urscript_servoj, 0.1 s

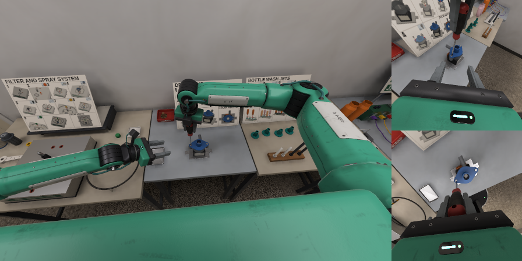R joints 78 22 -89 101 -102 88 98, 535 -18 1100, 1 0 -100, -31 -95 -1, 33. L joints 53 62 -89 127 -141 17 20, 461 103 1070, 38 -78 -50, -89 -45 2, 55. Torso joints 839. Base. Head -5 53. Camera 130 -6 1622, 60 -6 -80, -9 -100 0
servoj([1.3642, 0.3787, -1.5525, 1.7634, -1.7811, 1.5439, 1.7040]) # right
rq_move(179) # right
servoj([0.9258, 1.0751, -1.5517, 2.2168, -2.4532, 0.2935, 0.3470]) # left
rq_move(127) # left
set_torso([0.839])
set_base([0.000, 0.000, 0.0000])
set_head([-0.0941, 0.9198])

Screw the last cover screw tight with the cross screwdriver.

servoj([1.3912, 0.3848, -1.5837, 1.7663, -1.7604, 1.5152, 1.2310]) # right
rq_move(255) # right
set_base([0.000, 0.000, -0.0002])
set_head([-0.0967, 0.9180])
